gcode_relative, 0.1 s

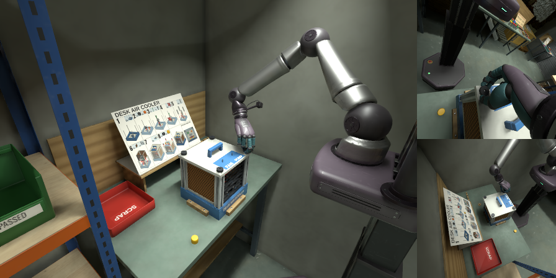R 450 -15 251, 1 0 -100, -82 58 -1, 20, tips 13 27 124, 25 61 126, 7 62 125, -10 40 63, -21 39 57. Base. Camera 47 757 735, 56 -70 -46, -78 -63 1

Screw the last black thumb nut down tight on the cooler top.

G91 G1 X0.0 Y0.0 Z0.0 A0.0 B-0.1 C-11.9 S4.5
M100 (middle) -0.6 -1.1 -0.6
M100 (little) 0.0 0.5 -1.1
